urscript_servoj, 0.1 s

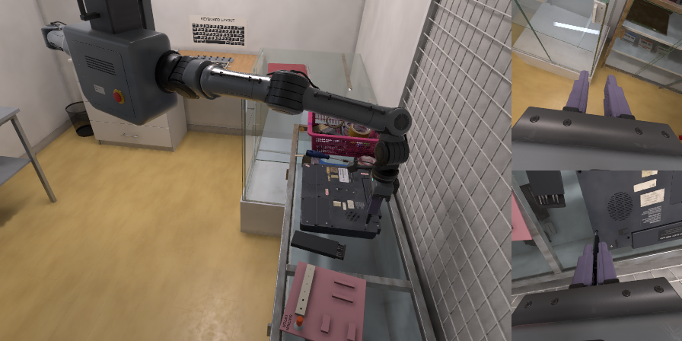R joints 36 102 -69 50 -71 28 114, 136 -849 1082, 0 0 -100, 94 35 0, 9. L joints 60 83 -64 123 -43 9 -105, 477 259 1164, 43 -61 -67, -82 -57 0, 26. Torso joints 545. Base. Camera -663 -917 1758, 68 42 -60, 53 -84 2
servoj([0.6355, 1.7789, -1.2043, 0.8671, -1.2371, 0.4862, 1.9953]) # right
rq_move(231) # right
servoj([1.0508, 1.4448, -1.1119, 2.1395, -0.7467, 0.1510, -1.8245]) # left
rq_move(183) # left
set_torso([0.545])
set_base([0.000, 0.000, 0.0000])

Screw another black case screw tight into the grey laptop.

servoj([0.7591, 1.7661, -1.2632, 0.8522, -1.2799, 0.4312, 2.4427]) # right
rq_move(254) # right
set_base([0.000, 0.000, 0.0001])
